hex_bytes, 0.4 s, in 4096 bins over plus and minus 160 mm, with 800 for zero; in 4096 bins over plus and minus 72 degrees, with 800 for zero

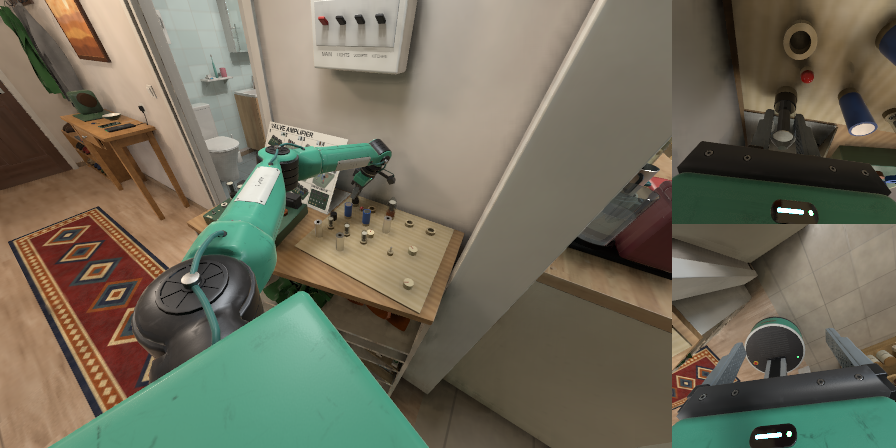R 505 315 73, 0 100 0, 62 0 -79, 110. L 81 503 790, -31 93 21, -56 0 -83, 28. Base. Head 52 40. Camera 565, 0 64 76, 100 0 0

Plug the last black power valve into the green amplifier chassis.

8008008008008008000007A27FE716800800800FFF800800800800800
